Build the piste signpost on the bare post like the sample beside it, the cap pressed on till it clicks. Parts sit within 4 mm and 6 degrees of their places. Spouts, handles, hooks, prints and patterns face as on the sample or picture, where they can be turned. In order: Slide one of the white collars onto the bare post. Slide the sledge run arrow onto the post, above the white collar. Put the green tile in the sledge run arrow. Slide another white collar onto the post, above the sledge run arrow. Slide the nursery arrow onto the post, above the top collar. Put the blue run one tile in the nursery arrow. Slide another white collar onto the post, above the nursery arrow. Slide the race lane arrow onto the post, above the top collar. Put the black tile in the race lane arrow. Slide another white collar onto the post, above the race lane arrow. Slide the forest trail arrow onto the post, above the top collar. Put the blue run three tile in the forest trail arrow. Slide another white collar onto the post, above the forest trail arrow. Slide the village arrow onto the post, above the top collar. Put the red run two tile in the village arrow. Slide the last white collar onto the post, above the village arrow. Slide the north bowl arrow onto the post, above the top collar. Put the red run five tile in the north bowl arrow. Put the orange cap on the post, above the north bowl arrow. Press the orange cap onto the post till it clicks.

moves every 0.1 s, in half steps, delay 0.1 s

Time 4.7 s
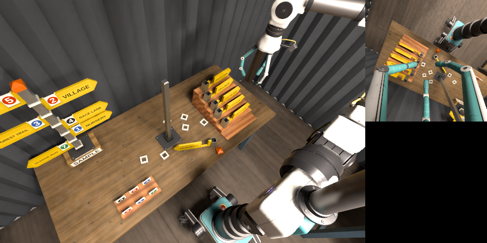C557 R576643400497600498420496440059t500464699i531518700m469518700e659568362

R464510471484488527500e524520505
R455508467483486532500e528524504
R446506462480486540500e532528503
R439500460481486547500e535532502
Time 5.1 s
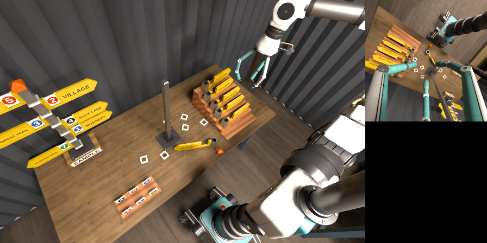C557 R569644395482598488427479435059t500464699i531518700m469518700e662570363

R432494462479488552500e539538503
R427486465479490559500e541542503
R424478474480494565500e545546504
R423470485482500570500e547550503
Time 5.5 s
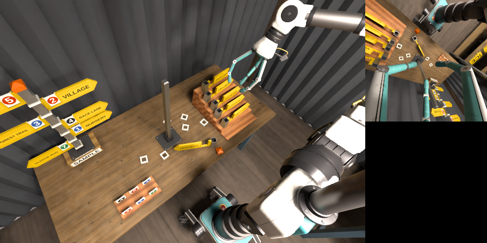C557 R556643389455586476441452435059t500464699i531518700m469518700e667575363

R425462502484506572500e549554503
R428458519486516573500e548560505
R436460542486524571500e548564505
R449466564489534568500e548570505
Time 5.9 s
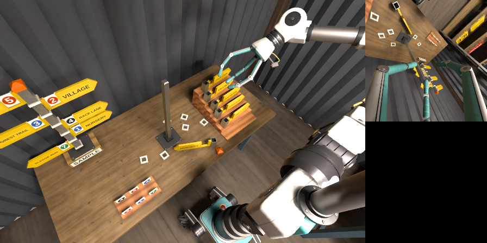C557 R542635390425561473462427443059t500464699i531518700m469518700e673582363

R465482588489544561500e546574505
R484506610490554551500e547576503
R503536623487562540500e545582504
R522574629485568525500e545586502
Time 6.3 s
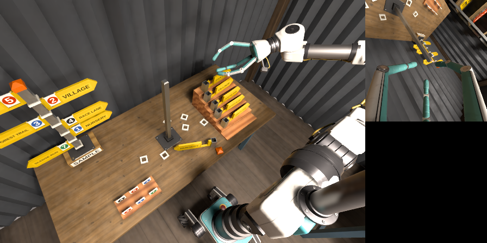C557 R537633407406534491473414456059t500464699i531518700m469518700e680592364

R540616623478572511500e544590500
R558662606473570492500e540592499
R569702573465564476500
R571718535460554464500e529596500
